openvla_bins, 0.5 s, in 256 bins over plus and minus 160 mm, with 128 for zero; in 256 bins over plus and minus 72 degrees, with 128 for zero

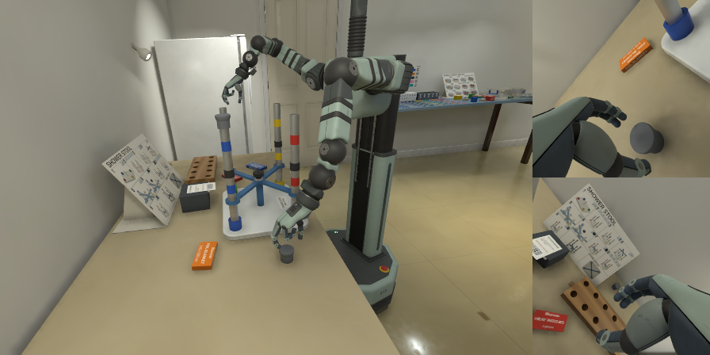R -153 -355 1203, 7 92 39, -98 14 -15, 42, tips 13 12 104, 20 66 105, 5 67 105, -8 34 55. L 64 176 726, 6 92 39, 92 -20 33, 58, tips 13 -4 104, 20 -74 105, 5 -74 105, -8 -34 55. Base. Camera 521, -5 -92 -40

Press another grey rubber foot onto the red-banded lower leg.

128 128 128 128 128 128 133 128 128 128 128 128 128 128 128 128 128 128 128 125 159 143 128 127 128 166 128 125 128 128 131 128 128 131 128 128 128 128 128 128 128
